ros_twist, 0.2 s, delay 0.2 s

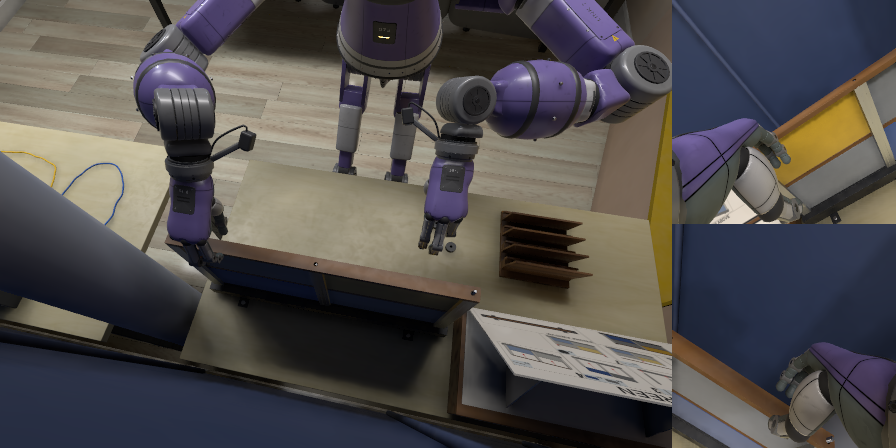R 607 -205 1070, 0 2 -100, 100 -1 0, 31, tips 15 25 124, 24 71 125, 7 71 125, -10 38 60. L 508 147 1042, 19 1 -98, -98 -4 -19, 47, tips 15 -17 124, 24 -77 125, 6 -80 125, -10 -40 66. Base. Camera 799 63 1657, -40 -12 -91, -20 98 -4

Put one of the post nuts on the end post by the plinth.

right_twist: {linear: {x: -0.136, y: -0.105, z: -0.015}, angular: {x: 0.00, y: -0.01, z: -0.20}}
right_gripper: {position: 0.039}
right_thumb: {thumb_x: 0.000, thumb_y: 0.000, thumb_z: 0.000}
right_index: {index_x: 0.000, index_y: 0.000, index_z: 0.000}
right_middle: {middle_x: 0.000, middle_y: 0.000, middle_z: 0.000}
right_ring: {ring_x: -0.005, ring_y: 0.008, ring_z: 0.009}
left_twist: {linear: {x: -0.082, y: 0.088, z: -0.179}, angular: {x: 0.03, y: 0.13, z: 0.05}}
left_gripper: {position: 0.040}
left_thumb: {thumb_x: 0.000, thumb_y: -0.005, thumb_z: 0.000}
left_index: {index_x: 0.000, index_y: 0.005, index_z: 0.000}
left_middle: {middle_x: 0.000, middle_y: 0.000, middle_z: 0.000}
left_ring: {ring_x: 0.000, ring_y: 0.000, ring_z: 0.000}
cmd_vel: {linear: {x: 0.000, y: 0.000}, angular: {z: 0.00}}
